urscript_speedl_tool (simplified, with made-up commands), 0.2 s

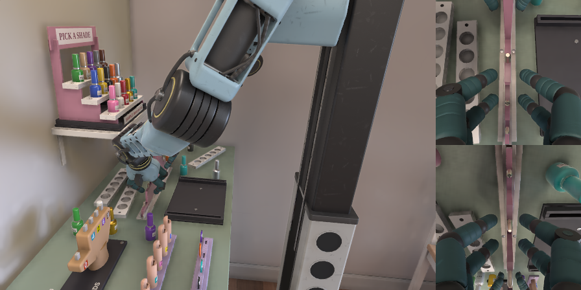R -165 447 919, -1 97 -26, 100 0 -7, 25, tips 19 -21 131, 19 21 131, -19 21 131, -19 -21 131. L -173 445 772, 5 82 57, 100 -1 -7, 26, tips 19 21 131, 19 -21 131, -19 -21 131, -19 21 131. Base. Camera 511, 2 37 93, 100 -6 0

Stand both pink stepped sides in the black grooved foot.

right: speedl(in_tool([0.002, -0.003, 0.002, 0.00, 0.00, 0.00]), a=5)
right: rq_move(197)
right: set_thumb([0.000, 0.000, 0.000])
right: set_index([0.000, 0.000, 0.000])
right: set_middle([0.000, 0.000, 0.000])
right: set_ring([0.000, 0.000, 0.000])
left: speedl(in_tool([0.000, 0.000, 0.000, 0.00, 0.00, 0.00]), a=5)
left: rq_move(196)
left: set_thumb([0.000, 0.000, 0.000])
left: set_index([0.000, 0.000, 0.000])
left: set_middle([0.000, 0.000, 0.000])
left: set_ring([0.000, 0.000, 0.000])
set_base([0.000, 0.000, 0.00])
